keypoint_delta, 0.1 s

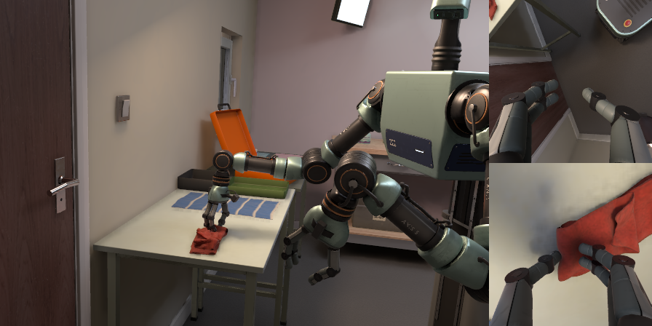R -73 516 1474, -7 99 -9, -58 -11 -81, 26, tips 0 -23 145, 12 20 146, -12 20 146. L 139 372 836, -29 91 29, 74 40 -54, 36, tips 0 27 145, 12 -26 146, -12 -26 147. Base. Camera 538, 1 19 98, 100 -5 0

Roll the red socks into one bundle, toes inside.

R498505497498499497506501507t500505500i500497501m500497501 L499500501504502497497498502t500500500i500500500m500500500 B500500500
